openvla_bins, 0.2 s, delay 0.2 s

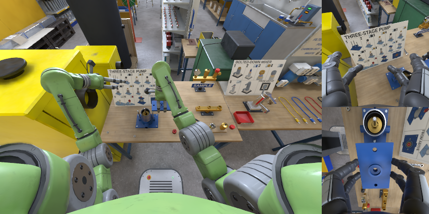R 3 -14 673, 1 57 82, -5 -82 57, 71, tips 19 -44 147, 18 43 147, -18 43 147, -18 -44 147. L -283 -144 600, 26 -22 94, 94 28 -19, 126, tips 18 85 141, 18 -84 142, -18 -39 147, -18 39 147. Base. Head 0 55. Camera 755, 0 -57 -82

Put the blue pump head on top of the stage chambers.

98 129 128 128 129 130 113 128 127 128 128 128 128 128 128 128 128 128 128 128 128 128 128 128 128 255 128 128 128 128 128 128 128 128 128 128 128 128 128 128 128 128 128
